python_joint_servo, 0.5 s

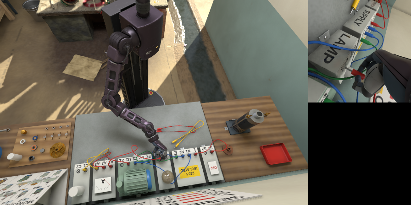R joints 14 39 -36 79 -47 -30 21, 569 -341 91, 60 -72 -35, 77 64 2, 2, tips 14 27 90, 16 45 92, 5 38 52, -9 36 47, -18 35 43. Torso joints 787. Base. Camera 598 -461 1026, -31 33 -89, 68 73 3
arm.servo_j([0.251, 0.681, -0.621, 1.379, -0.818, -0.521, 0.370])
arm.gripper.move(0.002)
arm.move_thumb(0.014, 0.027, 0.090)
arm.move_index(0.016, 0.045, 0.092)
arm.move_middle(0.005, 0.038, 0.052)
arm.move_ring(-0.009, 0.036, 0.047)
arm.move_little(-0.018, 0.035, 0.043)
torso.move(0.787)
base.move(0.000, 0.000, 0.000)

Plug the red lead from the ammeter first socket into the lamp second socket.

arm.servo_j([0.260, 0.659, -0.610, 1.330, -0.857, -0.491, 0.396])
arm.gripper.move(0.000)
arm.move_thumb(0.016, 0.049, 0.076)
arm.move_index(0.023, 0.019, 0.065)
arm.move_middle(0.005, 0.038, 0.053)
